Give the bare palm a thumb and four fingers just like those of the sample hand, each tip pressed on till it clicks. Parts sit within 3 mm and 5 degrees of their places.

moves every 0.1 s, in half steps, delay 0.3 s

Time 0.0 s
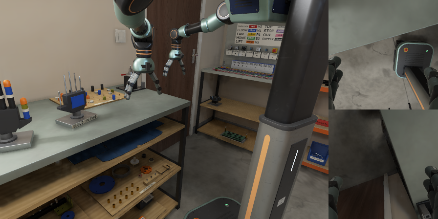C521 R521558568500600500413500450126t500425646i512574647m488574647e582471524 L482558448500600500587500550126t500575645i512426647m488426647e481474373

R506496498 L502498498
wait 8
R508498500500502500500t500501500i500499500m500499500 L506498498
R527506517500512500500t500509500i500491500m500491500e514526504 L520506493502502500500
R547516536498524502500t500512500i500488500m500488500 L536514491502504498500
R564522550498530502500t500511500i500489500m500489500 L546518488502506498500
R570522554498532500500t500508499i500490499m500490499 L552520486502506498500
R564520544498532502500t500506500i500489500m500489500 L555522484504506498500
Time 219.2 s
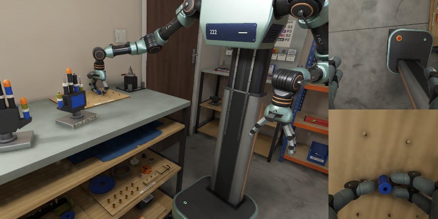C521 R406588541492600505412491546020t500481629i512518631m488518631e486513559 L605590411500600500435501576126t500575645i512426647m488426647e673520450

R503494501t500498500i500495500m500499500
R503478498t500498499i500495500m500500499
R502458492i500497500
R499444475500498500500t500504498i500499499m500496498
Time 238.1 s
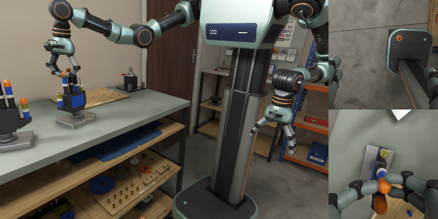C521 R405542440491600502402491517010t500485629i512510631m488513631e475502482 L605590410500600500435500576126t500575645i512426647m488426647e673520450

Rt500498500m500503499
Ri500502499
Rm500499500
R502488503
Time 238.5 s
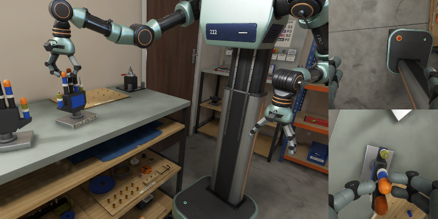C521 R406542440491600502402491517022t500480629i512518631m488519630e476502482 L605590410500600500435500576126t500575645i512426647m488426647e673520450

R499462505
R495444515500496500500
R488444535500490500500
R482460557502482499500
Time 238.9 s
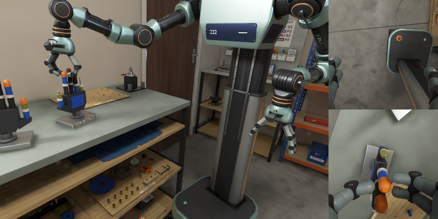C521 R406541441491600502402491517022t500479629i512519630m488519630e475502482 L605590410500600500435500576126t500575645i512426647m488426647e673520450

R475480581502476499500
R476502595502472499500
R481522603503470498500
R488534604504470500500
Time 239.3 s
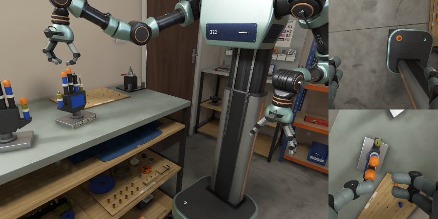C521 R401531451491600501401491505022t500479629i512519630m488519630e471500489 L605590410500600500435500576126t500575645i512426647m488426647e673520450

R496540601503474501500
R500542604503476501500
R502542600502478499500
R504544604502478499500
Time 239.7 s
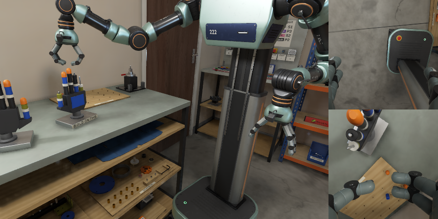C521 R398538473491600502402491484022t500479629i512519630m488519630e470508506 L605590411500600500435500576126t500575645i512426647m488426647e673520450

R507542604502480499500
R508542603502480499500
R510540602500482500500
R511540604500482500500
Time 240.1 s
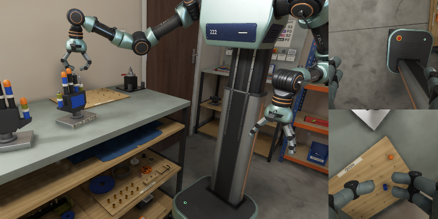C521 R399547495491600502406492468022t500479629i512519630m488519630e472513526 L605590411500600500435500576126t500575645i512426647m488426647e673520450

R512538601500484500500
R515538602502484499500
R515538602503486501500
R515538602501486502500
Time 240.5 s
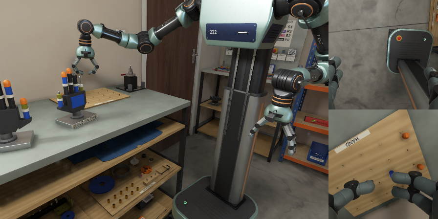C521 R400556516491600501410492456022t500479629i512519630m488519630e477511548 L605590411500600500435500576126t500575645i512426647m488426647e673520450

R516538604500488500500
R515536602500488500500
R513536596502490499500
R512532585502492499500
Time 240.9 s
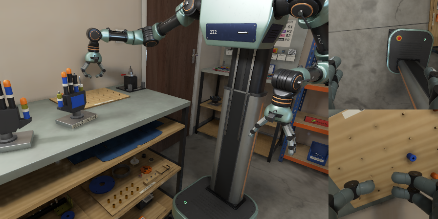C521 R403565538490600501415492447022t500480629i512519630m488519630e483501566 L605590411500600500435500576126t500575645i512426647m488426647e673520450

R510526570
R508520555
R507508528
hold
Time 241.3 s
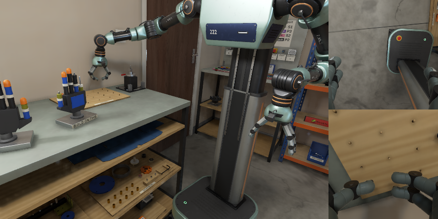C521 R405572556491600501419493442022t500480629i512519630m488519630e485493573 L605590411500600500435500576126t500575645i512426647m488426647e673520450

hold
hold
hold
R502498499
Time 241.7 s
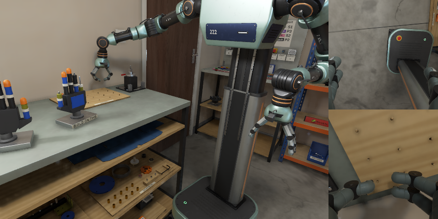C521 R406573560491600501418493442022t500480629i512519630m488519630e486492574 L605590411500600500435501576126t500575645i512426647m488426647e673520450

R501500497
hold
hold
hold
B502500500
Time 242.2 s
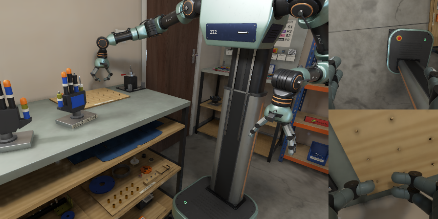C521 R406574560491600501418493443022t500480629i512519630m488519630e486493574 L605590411500600500435501576126t500575645i512426647m488426647e673520450

B508502499
B518504498
B530506498
B540508497
B550510496
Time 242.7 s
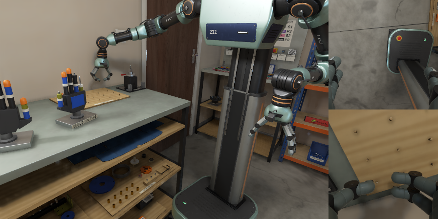C521 R405574559491600501418493443022t500480629i512519630m488519630e484492571 L604589410500600499435501576126t500575645i512426647m488426647e671520447

B556511496
B562512496
B566512495
B566512494
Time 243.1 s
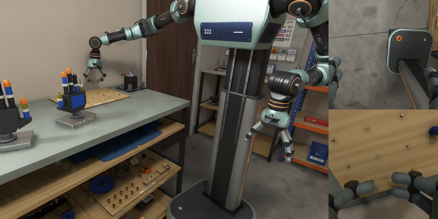C521 R394574546491600501418493443022t500480629i512519630m488519630e473493557 L592590395500600500436501577126t500575645i512426647m488426647e658520430

B566513495
B566513495
B562512495
B555510496
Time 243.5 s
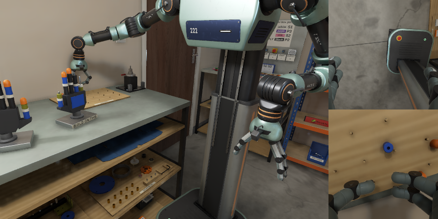C521 R377574527491600501417493445022t500480629i512519630m488519630e456493536 L573590373501600500437501578126t500575645i512426647m488426647e640520407

B548509497
B539508497
B528506497
B517503498
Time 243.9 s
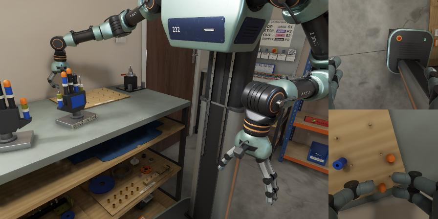C521 R362574509491600502416494446022t500480629i512519630m488519630e441492519 L555590352501600500438500578126t500575645i512426647m488426647e623520388

hold
hold
R505498508 B500500500
R507504529500494500500
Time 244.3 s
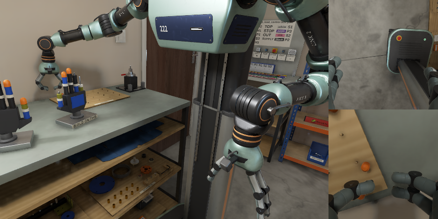C521 R355574502491600502416494446022t500480629i512519630m488519630e436492513 L548590344501600500438500579126t500575645i512426647m488426647e618520381

R507514555500490500500
R507518574501486502500
R510518583503484501500
R511514573503486501500
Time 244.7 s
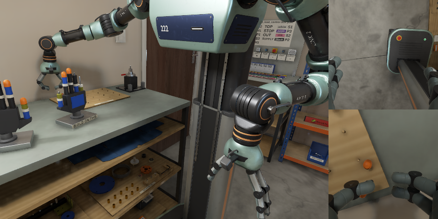C521 R356575507491600501417493444022t500480629i512519630m488519630e437491514 L548590345500600500438501579126t500575645i512426647m488426647e618520381

R510510553500490500500
R507504529
hold
hold
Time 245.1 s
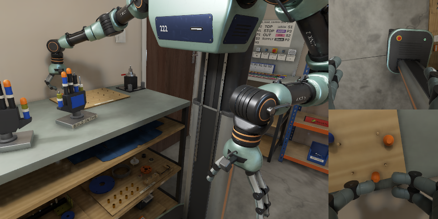C521 R358579523491600501423493436022t500480629i512519630m488519630e437492514 L548590345500600500438501579126t500575645i512426647m488426647e617520380

hold
R499516498501500502500
R496536498502500503500
R498542497
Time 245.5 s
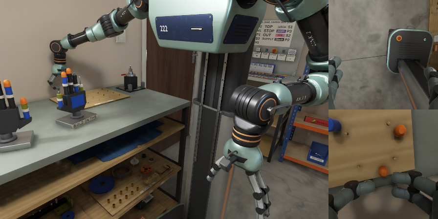C521 R358579525491600501424494435022t500480629i512519630m488519630e437492514 L548590344500600500438500579126t500575645i512426647m488426647e618520380

R499536498
R501526497
R502516499
R502506499502500499500
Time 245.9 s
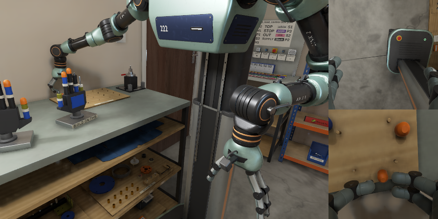C521 R358586525490599501424493435022t500480629i512519630m488519630e437501509 L548590344500600500438501579126t500575645i512426647m488426647e618520380

R502500499
hold
hold
hold
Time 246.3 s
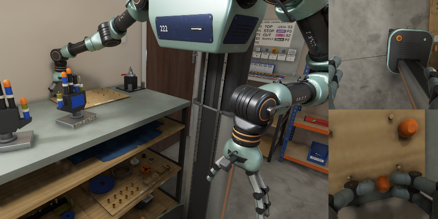C521 R357590525490600502424494435022t500480629i512519630m488519630e436503506 L548590344500600500438501579126t500575645i512426647m488426647e618520380

hold
R502496499
R500496500
hold
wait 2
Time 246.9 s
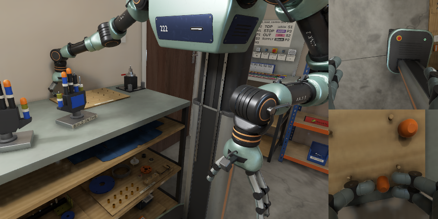C521 R357590525490599502424494435022t500480629i512519630m488519630e435503506 L548590344500600500438501579126t500575645i512426647m488426647e618520380

Rt500505500i500495500m500496500
hold
Rm500495500
Rt500503500i500495500m500495500
Rt500503500i500495500
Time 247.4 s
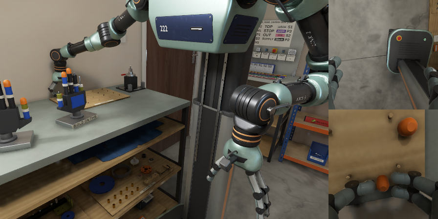C521 R357590525490599502424494435016t500483629i512516630m488516630e435503506 L548590344500600500438501579126t500575645i512426647m488426647e618520380

Rt500498500i500500501m500495500
Ri500501500m500495501
hold
Rm500495500
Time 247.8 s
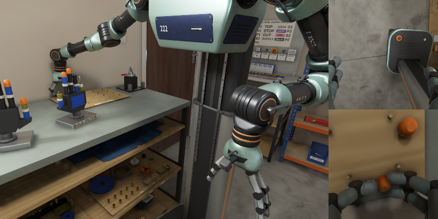C521 R357590525490599502424494435011t500485630i512514631m488511630e435503506 L548590344500600500438501579126t500575645i512426647m488426647e618520380

Rt500504499i500497499m500499499
Rt500508497i500494497m500496497
Ri500493497
R503486498t500507497i500493497m500496498
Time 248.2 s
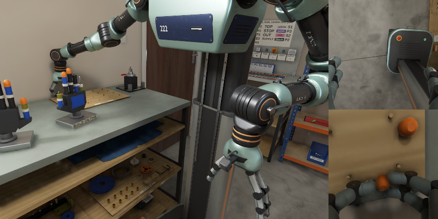C521 R357590525490600502424494435011t500482629i512514631m488507631e435503506 L548590344500600500438501579126t500575645i512426647m488426647e618520380

R502470496t500507496i500492496m500496498
R501460487500504500500t500509495i500490495m500496498
R503464467498514501500
R505470445498524501500t500510494i500488494m500496498
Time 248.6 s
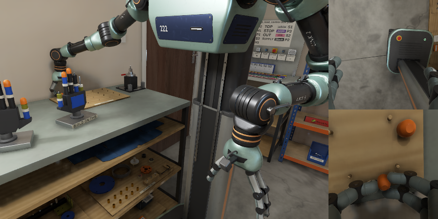C521 R357587525490599502424494435006t500486629i512514631m488504629e436501508 L548590344500600500438501579126t500575645i512426647m488426647e618520380

R508476424498530501500t500511494i500487494m500497499
R513480412496532500500
R516484402496534500500t500511493i500485493
R521488399496534500500t500512492i500484491m500498499
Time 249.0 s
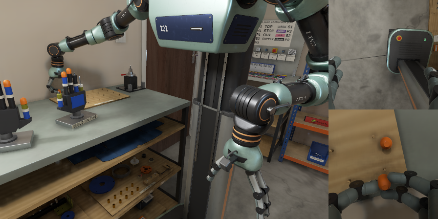C521 R358581514490599503416493447004t500486629i512514631m488502628e438494514 L548590344500600500438501579126t500575645i512426647m488426647e618520380

R527490400497532499500t500513492i500483491m500497499
R532488404497528499500m500497500
R534486408497524499500m500498500
R532486420498518501500t500513491i500481489m500500501
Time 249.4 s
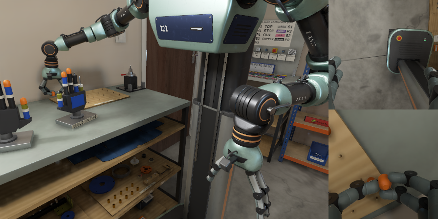C521 R362579494490599503406492468003t500487629i512514632m488501628e438493515 L548590344500600500438501579126t500575645i512426647m488426647e617520381

R529488434498512501500
R522490456i500481488
Rt500513491i500480488
R502498496
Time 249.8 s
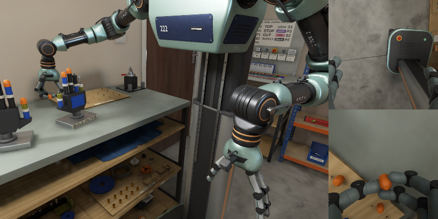C521 R368577477490599504402491482002t500488629i512515632m488499628e439496514 L548590344500600500438501579126t500575645i512426647m488426647e617520381

hold
R502498499i500480487m500501502
hold
hold
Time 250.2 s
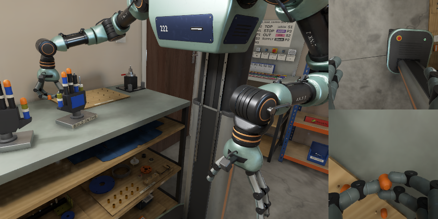C521 R369576474490599503402491482002t500488629i512515632m488499628e439497514 L548590344500600500438501579126t500575645i512426647m488426647e617520381

R503498498
Rm500502503
hold
hold
